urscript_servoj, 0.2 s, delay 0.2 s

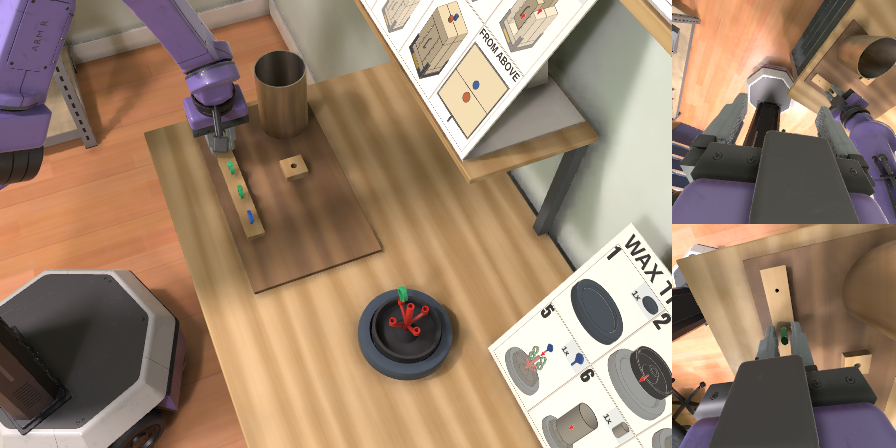R joints 148 2 -2 128 30 -21 -88, 401 -235 42, 6 13 -99, 92 -40 0, 20. L joints 128 5 75 76 94 110 -149, 462 -51 309, 0 0 -100, 0 -100 0, 94. Torso joints 729. Base. Camera -30 -946 1010, 39 39 -84, 71 -71 0
servoj([2.5782, 0.0325, -0.0419, 2.2353, 0.5230, -0.3703, -1.5289]) # right
rq_move(201) # right
servoj([2.2335, 0.0931, 1.3128, 1.3313, 1.6337, 1.9153, -2.6072]) # left
rq_move(0) # left
set_torso([0.729])
set_base([0.000, 0.000, 0.0000])

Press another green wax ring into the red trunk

servoj([2.6015, 0.0250, -0.0453, 2.2399, 0.5255, -0.3942, -1.5154]) # right
rq_move(255) # right
